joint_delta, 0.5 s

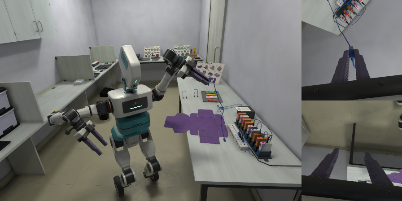R joints 112 86 -87 109 -63 82 152, 429 -328 211, 32 47 -82, -82 57 0, 70. L joints 146 11 -115 51 -98 107 -145, 568 292 530, 49 65 -58, -46 76 46, 15. Torso joints 242. Base. Camera 1305 -414 860, -83 39 -40, 45 89 -6

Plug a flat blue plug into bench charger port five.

R500506502503501501498500 L500497500499500501501486 B536502540
